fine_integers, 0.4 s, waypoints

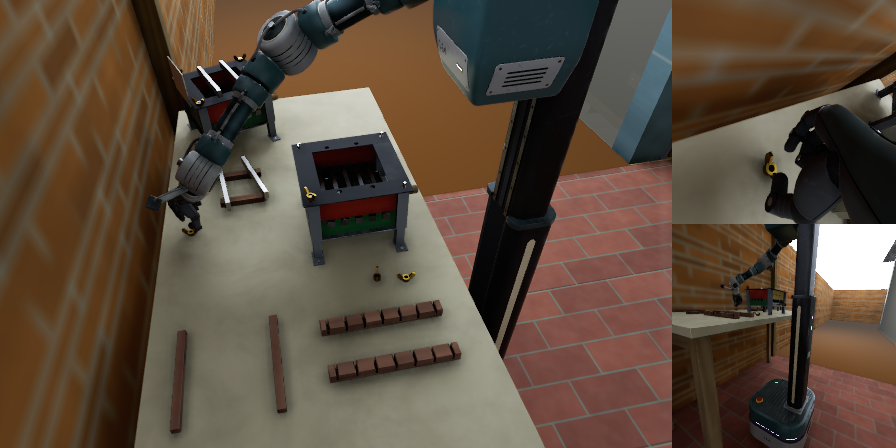R 638 -185 831, 0 1 -100, 58 -81 -1, 14, tips 17 26 106, 18 67 108, 6 43 75, -10 40 66, -22 39 59. Base. Camera 401 702 1594, -10 -73 -68, -98 17 -4
63761,-18476,83106,-29847,-9581,-24,1404,1707,2615,10636,1769,6730,10789,622,4308,7456,-1034,3981,6605,-2170,3936,5939,0,0,0

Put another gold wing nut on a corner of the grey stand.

63556,-18308,79550,-29808,-9618,13,1450,1702,2618,10672,1768,6727,10784,619,4320,7504,-1043,3987,6623,-2146,3910,5893,0,-2,-1
